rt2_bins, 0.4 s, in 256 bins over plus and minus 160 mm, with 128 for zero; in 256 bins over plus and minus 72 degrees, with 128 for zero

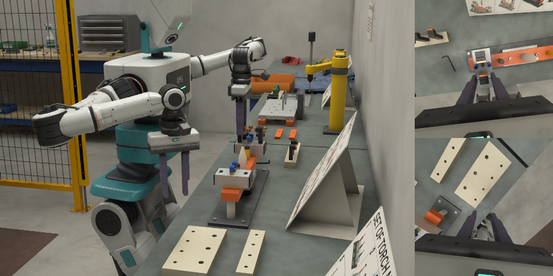R 284 -387 136, 0 0 -100, -82 -57 0, 43. L 336 101 184, 0 1 -100, 8 -100 -1, 41. Base. Camera 774 -1536 649, -31 91 -28, 95 32 -1

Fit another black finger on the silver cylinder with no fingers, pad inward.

0 128 128 128 128 128 128 170 131 145 162 127 127 126 174 128 128 128
